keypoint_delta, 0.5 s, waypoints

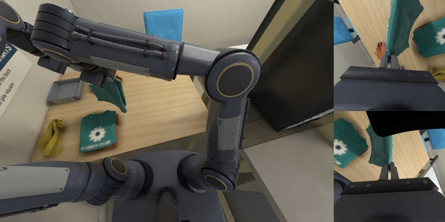R -213 293 332, -11 86 50, 31 -44 84, 6. L -340 296 386, 15 90 41, -32 44 -84, 8. Base. Head -5 58. Camera 585, 0 85 53, 100 0 0

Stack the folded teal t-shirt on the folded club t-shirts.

R423508531445493478419495471 L414509426447491520420492512 B500500500
